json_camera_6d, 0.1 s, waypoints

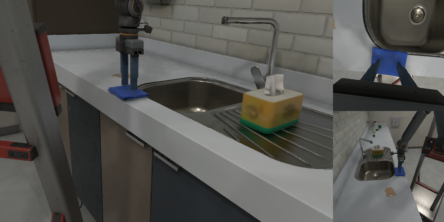R -138 -100 1101, -4 94 35, 56 31 -77, 61. Camera 1193, 5 -94 -35
{"arm": {"position": [-0.138, -0.100, 1.101], "rotation": [0.830, -0.160, 0.534, 0.556, 0.314, -0.770], "gripper": 0.061}}

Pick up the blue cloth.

{"arm": {"position": [-0.138, -0.092, 1.102], "rotation": [0.827, -0.163, 0.538, 0.561, 0.313, -0.767], "gripper": 0.061}}
